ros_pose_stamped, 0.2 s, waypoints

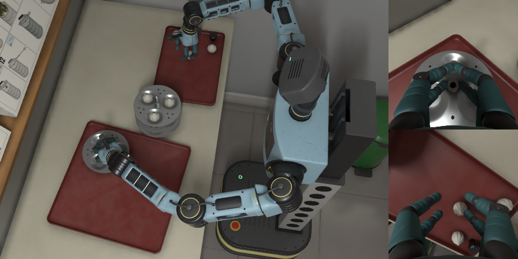R 460 -404 821, 13 9 -99, 53 -85 -1, 39, tips 19 -28 131, 19 28 131, -19 27 131, -19 -27 131. L 697 40 786, 50 -55 -67, -74 -68 0, 0, tips 19 7 130, 19 -6 130, -19 -17 131, -19 16 131. Base. Camera 305 699 2390, 4 -44 -90, -99 -14 3
right_pose: {position: {x: 0.4600, y: -0.4041, z: 0.8209}, orientation: {x: -0.959, y: -0.273, z: -0.073, w: 0.025}}
right_gripper: {position: 0.0392}
right_thumb: {thumb_x: 0.0186, thumb_y: -0.0277, thumb_z: 0.1310}
right_index: {index_x: 0.0186, index_y: 0.0277, index_z: 0.1315}
right_middle: {middle_x: -0.0186, middle_y: 0.0275, middle_z: 0.1313}
right_ring: {ring_x: -0.0186, ring_y: -0.0275, ring_z: 0.1313}
left_pose: {position: {x: 0.6972, y: 0.0402, z: 0.7858}, orientation: {x: 0.837, y: -0.368, z: 0.371, w: 0.164}}
left_gripper: {position: 0.0000}
left_thumb: {thumb_x: 0.0186, thumb_y: 0.0073, thumb_z: 0.1304}
left_index: {index_x: 0.0186, index_y: -0.0057, index_z: 0.1304}
left_middle: {middle_x: -0.0186, middle_y: -0.0171, middle_z: 0.1307}
left_ring: {ring_x: -0.0186, ring_y: 0.0163, ring_z: 0.1310}
base: {forward: 0.0000, left: 0.0000, turn_left: 0.000}

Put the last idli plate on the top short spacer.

right_pose: {position: {x: 0.4561, y: -0.4294, z: 0.8065}, orientation: {x: -0.964, y: -0.261, z: -0.042, w: 0.011}}
right_gripper: {position: 0.0393}
right_index: {index_x: 0.0186, index_y: 0.0278, index_z: 0.1314}
right_ring: {ring_x: -0.0186, ring_y: -0.0276, ring_z: 0.1312}
left_pose: {position: {x: 0.6971, y: 0.0405, z: 0.7855}, orientation: {x: 0.837, y: -0.368, z: 0.371, w: 0.164}}
left_thumb: {thumb_x: 0.0186, thumb_y: 0.0049, thumb_z: 0.1295}
left_index: {index_x: 0.0186, index_y: -0.0022, index_z: 0.1288}
left_middle: {middle_x: -0.0186, middle_y: -0.0130, middle_z: 0.1296}
left_ring: {ring_x: -0.0186, ring_y: 0.0112, ring_z: 0.1295}
base: {forward: -0.0002, left: -0.0001, turn_left: 0.000}
